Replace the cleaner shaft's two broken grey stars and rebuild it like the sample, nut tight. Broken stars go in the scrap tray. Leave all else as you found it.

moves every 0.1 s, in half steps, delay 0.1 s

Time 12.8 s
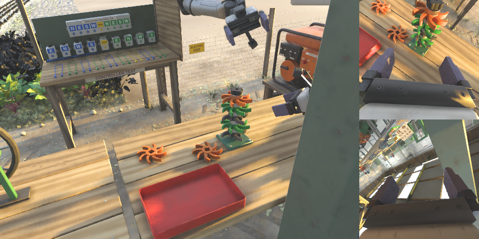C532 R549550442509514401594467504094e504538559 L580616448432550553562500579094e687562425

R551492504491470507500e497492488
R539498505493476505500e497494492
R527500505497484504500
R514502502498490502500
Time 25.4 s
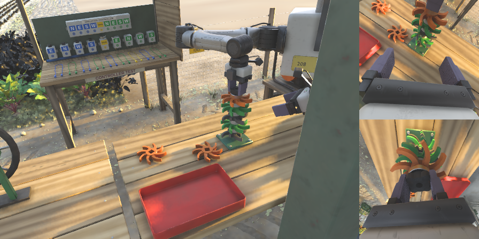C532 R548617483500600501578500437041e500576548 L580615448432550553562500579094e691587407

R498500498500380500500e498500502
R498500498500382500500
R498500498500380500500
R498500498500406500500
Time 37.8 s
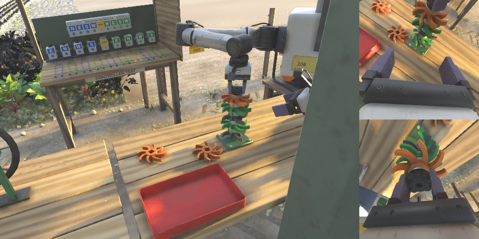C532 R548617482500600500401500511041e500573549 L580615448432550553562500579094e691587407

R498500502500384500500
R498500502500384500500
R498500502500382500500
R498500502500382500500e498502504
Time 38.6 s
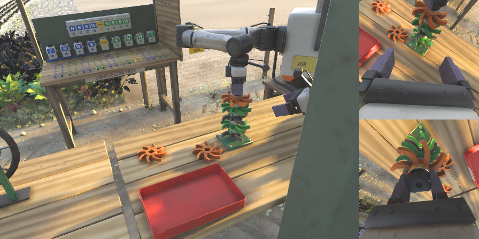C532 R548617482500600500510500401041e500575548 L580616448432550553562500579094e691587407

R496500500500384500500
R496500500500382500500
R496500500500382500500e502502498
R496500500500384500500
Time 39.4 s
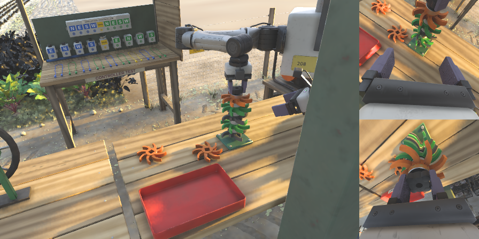C532 R548617483500600500598500521041e500577548 L580616448432550553562500579094e691587407

R498500500500430500500
R498500500500472500500
hold
hold
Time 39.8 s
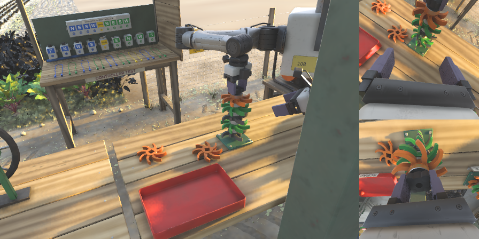C532 R548617483500600500586500550041e500577549 L580615448432550553562500579094e691587407

R498500498500504500516
R498500498500516500500
R498500500500554500500
R498500500500592500500
R498500498500612500500e500492502
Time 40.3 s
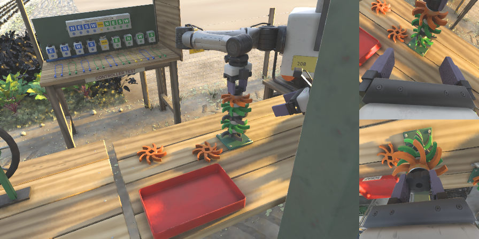C532 R548617483500600500596500528044e500577549 L580615448432550553562500579094e691587407

R500500498500618500500
R502500500500618500500
R502500502500616500500
R500500500500616500500e500492502
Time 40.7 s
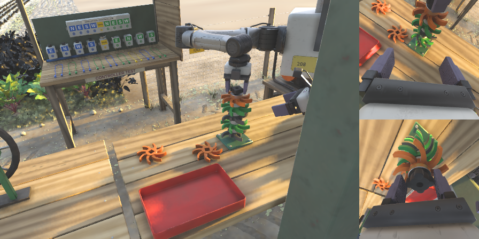C532 R548617482500600500585500447057e500576549 L579615448432550553562500579094e691587407

R500500500500618500500
R500500500500618500500
R500500500500616500500
R500500500500616500500e500494502
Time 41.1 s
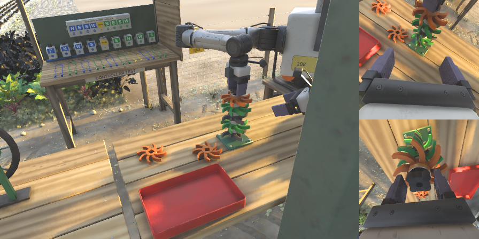C532 R548617483500600500527500404057e500575549 L579615448432550553562500579094e691587407

R500500500500616500500
R500500500500616500500
R500500500500616500500e500494502
R500500500500616500500
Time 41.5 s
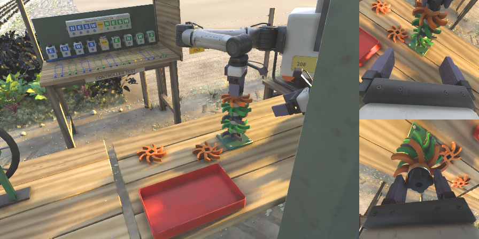C532 R548617483500600500438500421057e500574549 L579615448432550553562500579094e691587407

R500500500498616500500
R500500500500616500500e500494502
R500500500500616500500
R500500500500616500500
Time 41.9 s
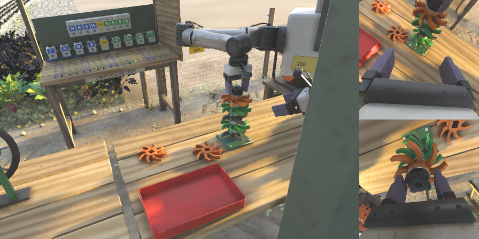C532 R548617483500600500401500483057e500573549 L579615448432550553562500579094e691587407

R500500500500616500500
R500500500500616500500e502490500
R500500500500616500500
R500500500500616500500
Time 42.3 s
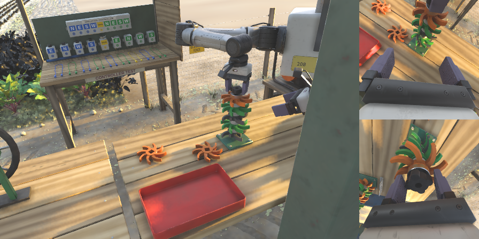C532 R548617483500600500421500561057e500572549 L580615448432550553562500579094e691587407

R500500500500616500500
R500500500500616500500e503492496
R500500500500616500500
R500500500500616500500
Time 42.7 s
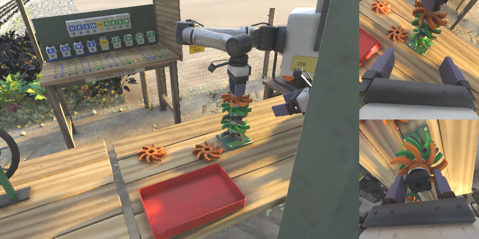C532 R548617483500600500493500600057e501571549 L580615448432550553562500579094e691587407

R500500500500610500500
R500500500500570500500
R500500500500528500500e502492500
hold
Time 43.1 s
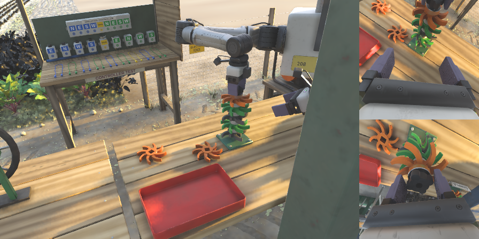C532 R548617483500600500560500580057e501571549 L579616448432550553562500579094e691587407

hold
R500500500502494500460
R500500500502484500460
R500500500500448500460
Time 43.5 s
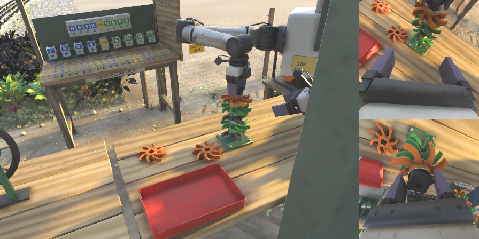C532 R548617483500600501560500580057e501570549 L579615448432550553562500579094e691587407

R500500500500410500460
R500500500500388500490
R500500500500382500490e498502502
R500500500500382500490
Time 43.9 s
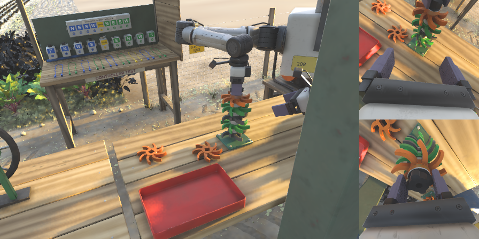C532 R548617482500600500500500600051e501571549 L579615448432550553562500579094e691587407

R500500500500384498500
R500500500500384500500e500502500
R500500500500384500500
R500500502500382500500
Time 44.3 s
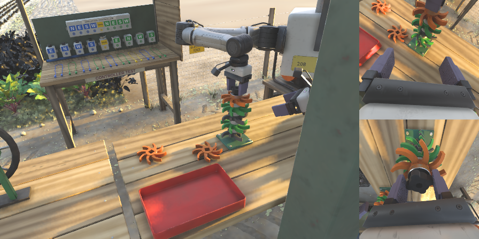C532 R548617482499600500433500574051e500572549 L580615448432550553562500579094e691587407

R498500502500384500500
R498500502500384500500e500502502
R498500502500384500500
R498500502502382500500
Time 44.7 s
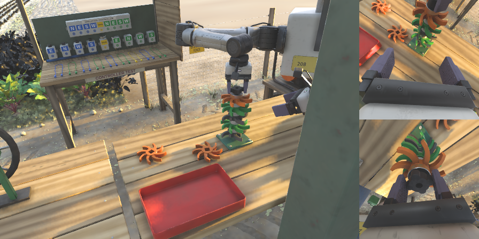C532 R548616482500600500400500500051e500573549 L580615448432550553562500579094e691587407

R498500502502384500500
R498500502500384500500e500502502
R498500502500384500500
R496500502502382500500
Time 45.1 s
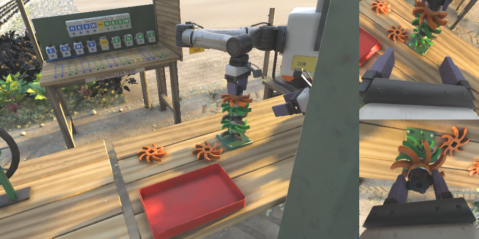C532 R548616482500600499433500426051e500574549 L580616448432550553562500579094e691587407

R496500500502382500500
R496500500500384500500e500498502
R496500500500384500500
R496500500500384502500
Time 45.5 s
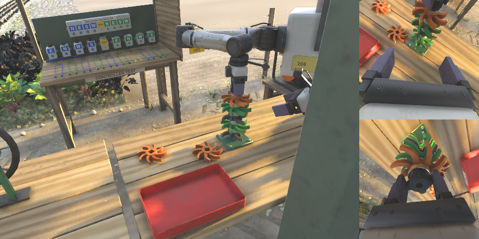C532 R548616482500600500511500401051e500575549 L580616448432550553562500579094e691587407

R496500500500384502500
R496500500500384500500
R496500500500382500500e502502498
R498500500500384502500
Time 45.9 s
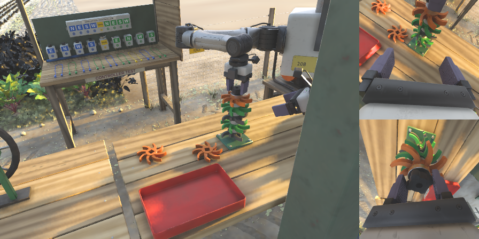C532 R548616483501600500581499442051e500576549 L580615448432550553562500579094e691587407

R498500498500384502500
R498500498500384500500e502502496
R498500498500392500500
R498500500500430502500
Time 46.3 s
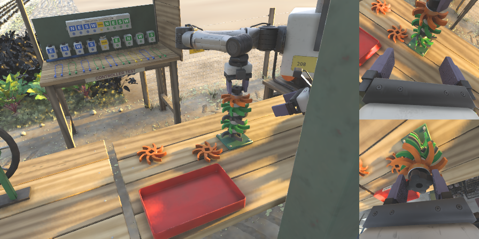C532 R548616483500600500595499531051e500577548 L580616448432550553562500579094e691587407

R498500500500472500500
hold
hold
R498500498500500500510
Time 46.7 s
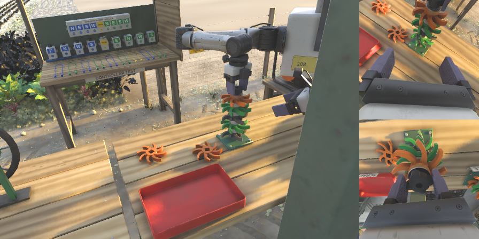C532 R548616483500600500586500550051e500577548 L580615448432550553562500579094e691587407

R498500498500500500506
hold
R500500500
R502500502500508500500
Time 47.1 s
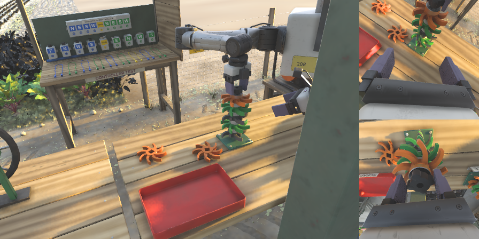C532 R548616482500600500586500550057e500577548 L579615448432550553562500579094e691587407

R502500502500546500500
R500500500500590502500
R500500498500612502500e500494498
R500500498500616500500
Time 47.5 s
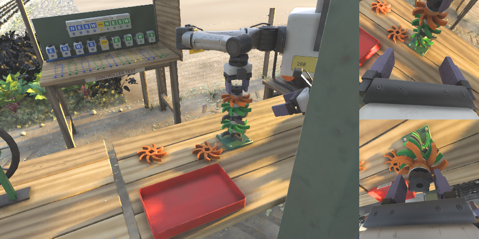C532 R548616483500600501599500510057e500577548 L579615448432550553562500579094e691587407

R500500500500616500500e500492502
R500500502500616500500
R500500500500616500500
R500500500498618500500e502492502
